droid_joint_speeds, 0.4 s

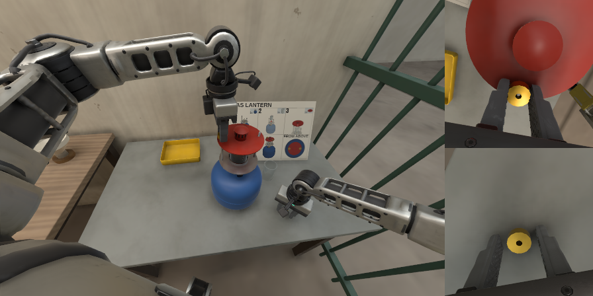R joints 58 32 -95 85 -117 67 -102, 418 -146 17, -1 0 -100, 31 95 0, 40. L joints 96 35 -87 102 -84 95 5, 433 118 339, 0 -1 -100, -89 -46 0, 24. Torso joints 455. Base. Head 17 45. Camera 118 23 610, 68 20 -71, 29 -96 0

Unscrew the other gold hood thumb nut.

[0.00, 0.00, 0.00, 0.00, 0.00, 0.00, 0.00, 0.64, 0.08, 0.02, -0.09, 0.02, 0.04, -0.08, 2.24, 0.82, 0.000, 0.000, 0.000, 0.000, 0.00, 0.00]
